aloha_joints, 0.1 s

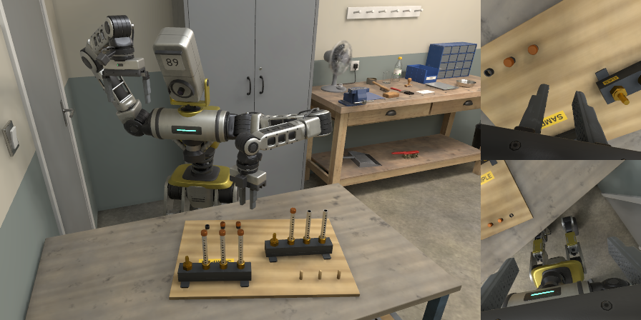R joints 164 18 -122 75 -25 110 -132, 324 -108 473, 0 0 -100, 0 -100 0, 110. L joints 124 65 -116 121 -76 88 23, 364 269 151, 1 0 -100, 50 87 1, 30. Torso joints 401. Base. Camera 1322 394 770, -89 -14 -43, -15 99 -1
[2.169, 1.138, -2.028, 2.115, -1.325, 1.529, 0.394, 0.28, 2.859, 0.320, -2.126, 1.315, -0.435, 1.914, -2.302, 1.00, 0.401, 0.000, 0.000, 0.000]

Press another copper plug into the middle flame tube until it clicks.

[2.089, 1.061, -2.034, 2.208, -1.378, 1.421, 0.554, 0.28, 2.859, 0.321, -2.126, 1.317, -0.435, 1.912, -2.302, 1.00, 0.401, 0.000, 0.000, 0.000]
